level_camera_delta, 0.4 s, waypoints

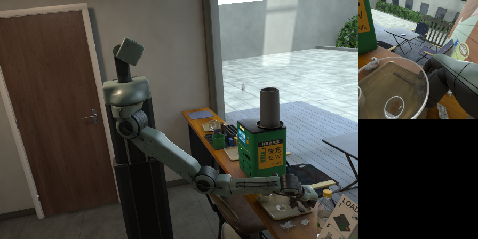R 472 855 1182, -5 93 36, 95 -6 30, 7, tips 22 38 129, 24 74 131, 8 53 89, -13 48 79. Base. Camera 881, -3 31 95, 99 11 0

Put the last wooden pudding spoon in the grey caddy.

R499518507500500500499t500500500i500500500m500500500r500500500 B501500500
